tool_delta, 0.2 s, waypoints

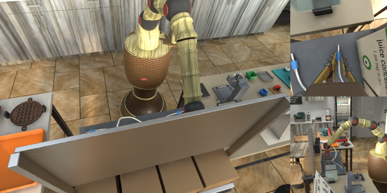R 277 850 409, 18 98 2, 12 0 -99, 16. Base. Camera 876, 3 78 62, 100 -4 0

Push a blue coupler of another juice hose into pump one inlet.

R505494469499501504484 B500500500
